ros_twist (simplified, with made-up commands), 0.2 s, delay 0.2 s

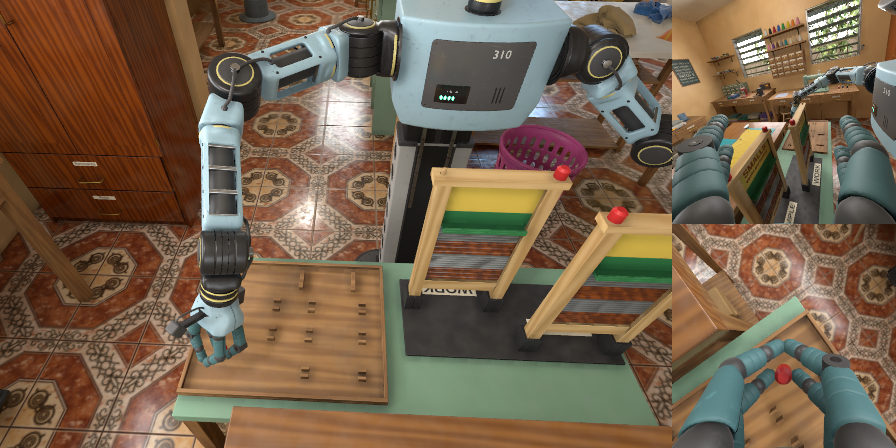R 581 -476 887, 28 -20 -94, -57 -82 0, 0, tips 18 -6 131, 19 6 131, -19 16 131, -19 -17 131. L 315 322 1295, 35 -93 -7, -92 -33 -22, 112, tips 19 66 131, 19 -66 131, -19 -66 131, -19 66 131. Base. Camera 890 -250 1556, -69 -2 -73, -4 100 1

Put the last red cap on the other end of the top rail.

right_twist: {linear: {x: -0.052, y: 0.091, z: 0.210}, angular: {x: 0.03, y: -0.01, z: 0.05}}
right_gripper: {position: 0.000}
right_thumb: {thumb_x: 0.000, thumb_y: 0.000, thumb_z: 0.000}
right_index: {index_x: 0.000, index_y: 0.000, index_z: 0.000}
right_middle: {middle_x: 0.000, middle_y: 0.000, middle_z: 0.000}
right_ring: {ring_x: 0.000, ring_y: 0.000, ring_z: 0.000}
left_twist: {linear: {x: 0.000, y: 0.000, z: 0.000}, angular: {x: 0.00, y: 0.00, z: 0.00}}
left_gripper: {position: 0.112}
left_thumb: {thumb_x: 0.000, thumb_y: 0.000, thumb_z: 0.000}
left_index: {index_x: 0.000, index_y: 0.000, index_z: 0.000}
left_middle: {middle_x: 0.000, middle_y: 0.000, middle_z: 0.000}
left_ring: {ring_x: 0.000, ring_y: 0.000, ring_z: 0.000}
cmd_vel: {linear: {x: 0.000, y: 0.000}, angular: {z: 0.00}}
